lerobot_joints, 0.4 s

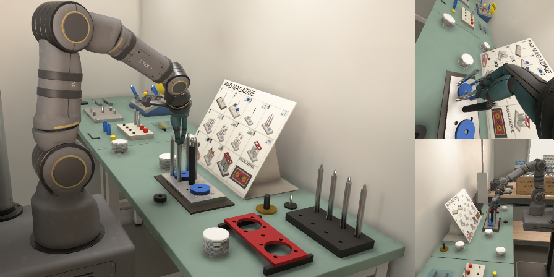R joints -4 -3 18 122 36 32 -56, 402 209 997, 0 0 -100, 61 79 0, 0, tips 13 32 104, 19 41 105, 5 47 106. Torso joints 525. Base. Camera -48 -817 1340, 45 85 -29, 89 -46 3
{"j1.pos": -3.8, "j2.pos": -2.6, "j3.pos": 17.9, "j4.pos": 122.0, "j5.pos": 36.0, "j6.pos": 32.4, "j7.pos": -56.3, "grip.pos": 0, "thumb_x.pos": 13.0, "thumb_y.pos": 31.7, "thumb_z.pos": 104.5, "index_x.pos": 19.4, "index_y.pos": 41.3, "index_z.pos": 105.2, "middle_x.pos": 5.3, "middle_y.pos": 47.0, "middle_z.pos": 106.3, "t1.pos": 524.9, "forward.pos": 0.0, "left.pos": 0.0, "turn_left.pos": 0.0}

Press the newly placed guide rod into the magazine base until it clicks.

{"j1.pos": -3.8, "j2.pos": -2.7, "j3.pos": 17.9, "j4.pos": 121.8, "j5.pos": 35.8, "j6.pos": 32.7, "j7.pos": -56.1, "grip.pos": 2, "thumb_x.pos": 13.3, "thumb_y.pos": 29.9, "thumb_z.pos": 104.2, "index_x.pos": 19.4, "index_y.pos": 42.2, "index_z.pos": 105.1, "middle_x.pos": 5.6, "middle_y.pos": 48.5, "middle_z.pos": 106.2, "t1.pos": 525.3, "forward.pos": 0.1, "left.pos": -0.1, "turn_left.pos": 0.0}
